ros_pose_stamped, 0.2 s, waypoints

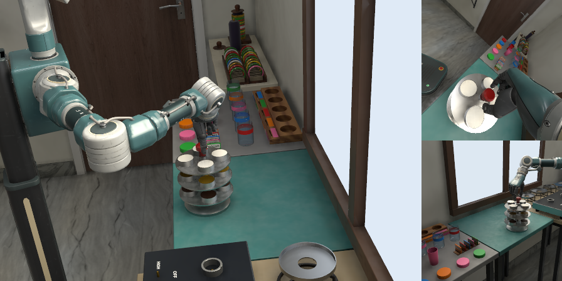R 421 -258 1003, 0 0 -100, 17 99 0, 27, tips 15 18 124, 15 76 126, 6 44 74, -10 40 66, -21 39 60. Base. Camera 23 -1631 1745, 26 85 -46, 94 -34 -9
pose: {position: {x: 0.4212, y: -0.2581, z: 1.0028}, orientation: {x: -0.084, y: -0.996, z: 0.002, w: 0.002}}
gripper: {position: 0.0272}
thumb: {thumb_x: 0.0150, thumb_y: 0.0177, thumb_z: 0.1241}
index: {index_x: 0.0149, index_y: 0.0761, index_z: 0.1256}
middle: {middle_x: 0.0061, middle_y: 0.0436, middle_z: 0.0741}
ring: {ring_x: -0.0095, ring_y: 0.0404, ring_z: 0.0659}
little: {little_x: -0.0210, little_y: 0.0393, little_z: 0.0596}
base: {forward: 0.0000, left: 0.0000, turn_left: 0.000}

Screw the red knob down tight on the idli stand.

pose: {position: {x: 0.4207, y: -0.2564, z: 1.0024}, orientation: {x: 0.178, y: -0.984, z: 0.002, w: 0.001}}
gripper: {position: 0.0274}
thumb: {thumb_x: 0.0152, thumb_y: 0.0175, thumb_z: 0.1241}
index: {index_x: 0.0148, index_y: 0.0762, index_z: 0.1256}
middle: {middle_x: 0.0061, middle_y: 0.0437, middle_z: 0.0742}
ring: {ring_x: -0.0095, ring_y: 0.0404, ring_z: 0.0655}
little: {little_x: -0.0213, little_y: 0.0393, little_z: 0.0594}
